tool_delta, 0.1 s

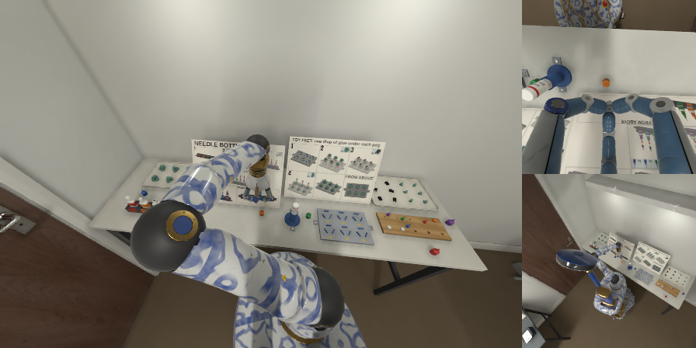R -9 567 403, 1 100 -1, -83 1 56, 9, tips 0 -12 132, 11 6 132, -11 6 133. Base. Camera 1508, 0 73 69, 100 0 0

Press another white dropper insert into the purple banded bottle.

R532559505499501500491t500505496i492495494m509496494 B500500500
